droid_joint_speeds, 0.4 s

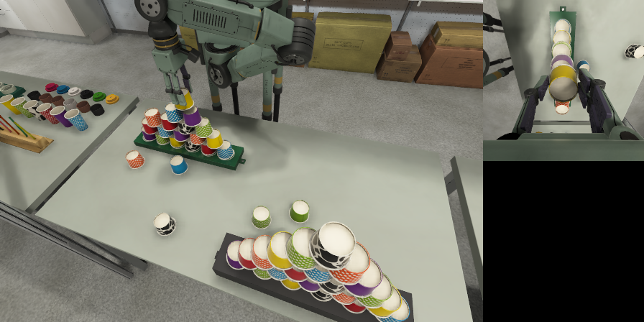R joints -70 118 46 120 -138 -108 21, 497 -23 1101, 0 1 -100, 100 0 0, 52. Torso joints 607. Base. Camera 994 373 1517, -57 -26 -78, -33 94 -7

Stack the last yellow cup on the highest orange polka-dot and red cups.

[0.67, 0.05, 0.12, -0.08, 0.07, 0.05, -0.54, 0.57, 0.000, 0.000, 0.000, 0.000]
